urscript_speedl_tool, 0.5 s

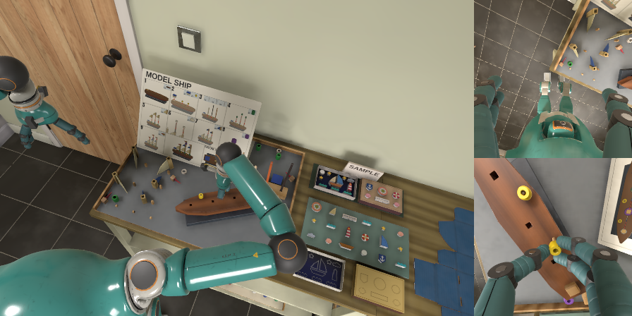R 25 914 473, -2 100 5, 26 -5 96, 5, tips 0 -12 145, 12 13 147, -12 8 146. L -447 691 491, 0 100 0, 100 0 8, 126, tips 0 75 145, 12 -74 147, -12 -74 147. Base. Camera 1839, 6 83 55, 100 -8 0

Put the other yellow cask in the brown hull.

speedl(in_tool([0.000, -0.001, 0.027, 0.00, 0.00, 0.00]), a=5) # right
rq_move(255) # right
set_thumb([0.000, 0.000, 0.000]) # right
set_index([0.000, 0.000, 0.000]) # right
set_middle([0.000, 0.000, 0.000]) # right
speedl(in_tool([0.000, 0.000, 0.000, 0.00, 0.00, 0.00]), a=5) # left
rq_move(0) # left
set_thumb([0.000, 0.000, 0.000]) # left
set_index([0.000, 0.000, 0.000]) # left
set_middle([0.000, 0.000, 0.000]) # left
set_base([0.000, 0.000, 0.000])
